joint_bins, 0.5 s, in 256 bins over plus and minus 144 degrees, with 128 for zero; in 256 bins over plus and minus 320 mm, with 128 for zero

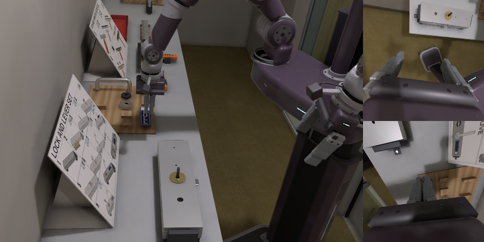R joints 22 36 35 83 -2 24 95, 437 -341 139, 0 -2 -100, 91 -43 1, 8. L joints 28 1 6 130 30 44 99, 345 254 381, 22 -28 -94, -52 -84 13, 94. Torso joints 876. Base. Camera 971 681 879, -46 -69 -56, -86 50 8

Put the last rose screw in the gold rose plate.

111 128 127 128 129 130 144 0 128 128 128 128 128 128 128 255 128 128 128 128
